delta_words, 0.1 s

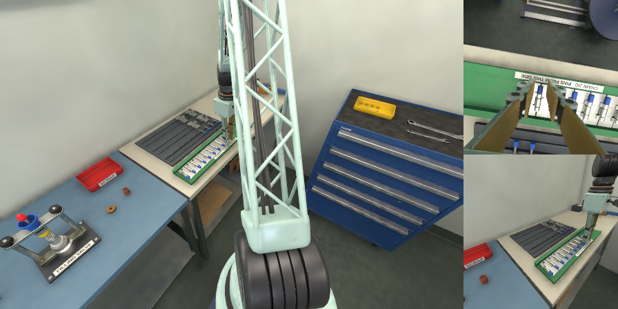R -17 670 818, 0 100 0, -54 0 -84, 27. Camera 726, 0 70 72, 100 0 0

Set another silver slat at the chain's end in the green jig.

R left 21 up 15 away 15 ccw 11 open 27
